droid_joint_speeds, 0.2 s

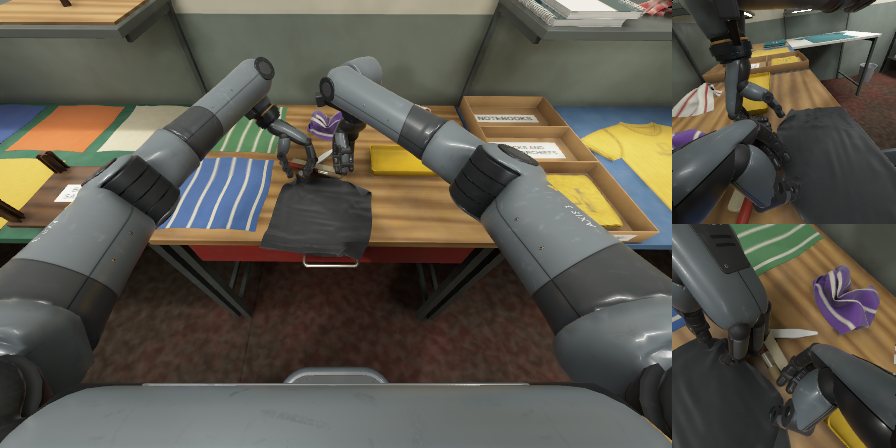R joints 73 18 -56 51 74 -89 34, 640 -18 827, -62 -1 -78, 77 20 -61, 27, tips 17 25 124, 26 69 125, 6 69 125, -15 69 121. L joints 66 29 -44 49 100 -91 -40, 623 100 830, -46 -1 -89, -22 97 11, 26, tips 17 -26 123, 25 -68 125, 6 -68 125, -14 -68 121. Torso joints 560. Base. Head 0 55. Camera 123 -1 1304, 57 0 -82, 0 -100 0

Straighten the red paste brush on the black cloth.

[0.14, 0.00, 0.02, -0.09, -0.09, 0.17, -0.17, 0.65, 0.000, -0.004, 0.000, 0.001, 0.006, 0.000, 0.000, 0.006, 0.000, -0.001, 0.006, 0.000, 0.01, 0.24, 0.11, 0.29, 0.00, -0.02, 0.13, 0.65, 0.000, 0.007, 0.000, 0.001, -0.008, 0.000, 0.000, -0.009, 0.001, -0.001, -0.005, 0.000, 0.000, 0.000, 0.000, 0.00, 0.00, 0.00]
